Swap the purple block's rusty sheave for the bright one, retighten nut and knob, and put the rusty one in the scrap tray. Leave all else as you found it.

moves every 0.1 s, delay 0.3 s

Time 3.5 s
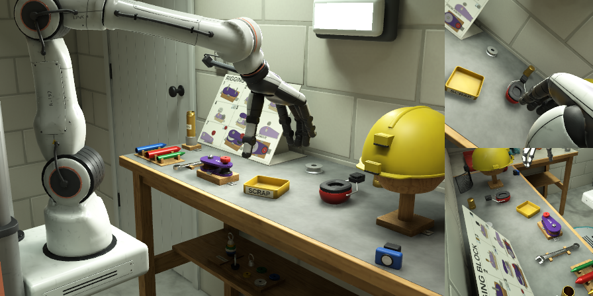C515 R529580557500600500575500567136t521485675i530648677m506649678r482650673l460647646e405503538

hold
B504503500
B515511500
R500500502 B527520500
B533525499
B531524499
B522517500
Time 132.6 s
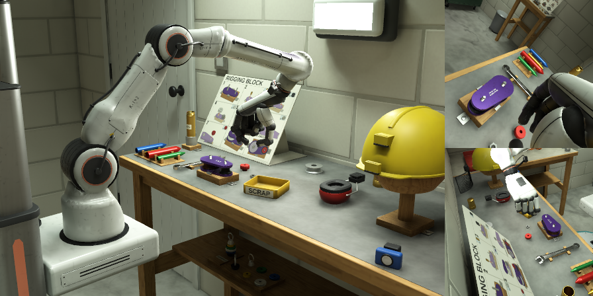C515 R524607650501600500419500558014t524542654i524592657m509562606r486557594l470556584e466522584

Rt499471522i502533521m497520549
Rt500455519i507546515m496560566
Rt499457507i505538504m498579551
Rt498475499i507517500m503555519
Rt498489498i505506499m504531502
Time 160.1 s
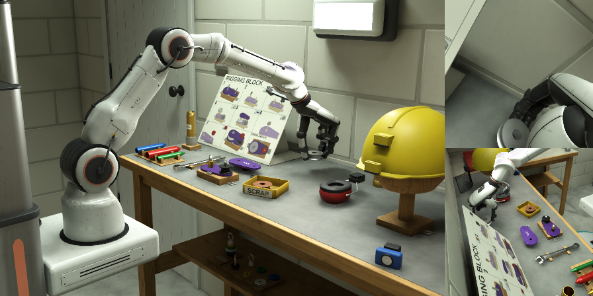C515 R576616665501600500588500548046t521531677i534598678m509598678r485560580l469560572e466524588

R460483496500498500500
R453494494500497500500
R450500493499496501500
R451500494499497501500
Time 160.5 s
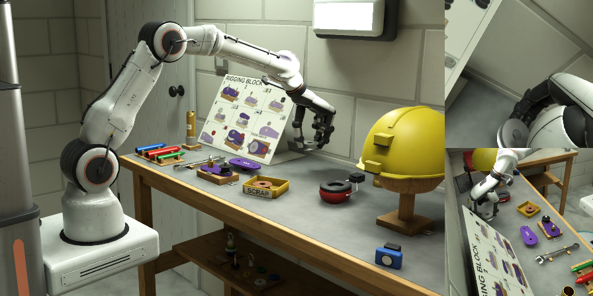C515 R572608664501600500587500548046t521531677i534598678m509598678r485560580l469560572e460519585

R451500494500497501500
R449499494500497501500
R450499494499497502500
R451500494499497502500
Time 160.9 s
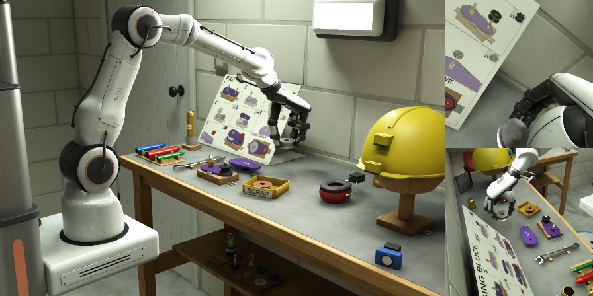C515 R549605662502600500585499552046t521531677i534598678m509598678r485560580l469560572e445510578

R450500494499497502500
R450499494499497501500
R450499494500497501500
R451500494500497502500
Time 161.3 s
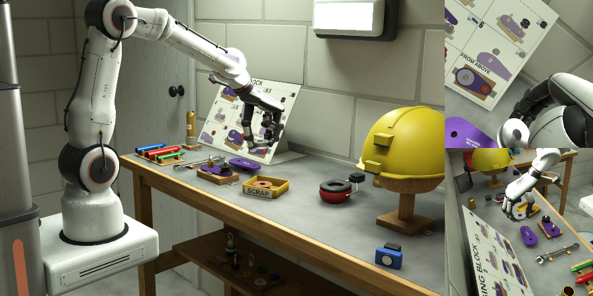C515 R528605660502600500583499556046t521531677i534598678m509598678r485560580l469560572e432505570

R450500494499497502500
R452500494499497501500
R465505495499497501500
R479509497
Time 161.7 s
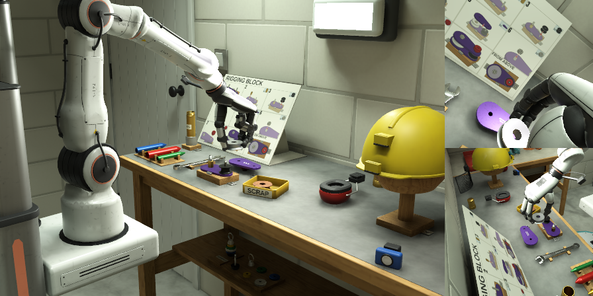C515 R509605657502600501581498559046t521531677i534598678m509598678r485560580l469560572e420503559

R491508499
R497503500500500502500
hold
hold
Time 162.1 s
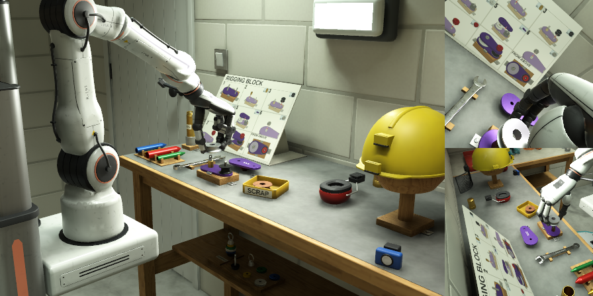C515 R491607655502600500578498562046t521531677i534598678m509598678r485560580l469560572e414503551

R500503499
R500508500
R500513500
R500513500
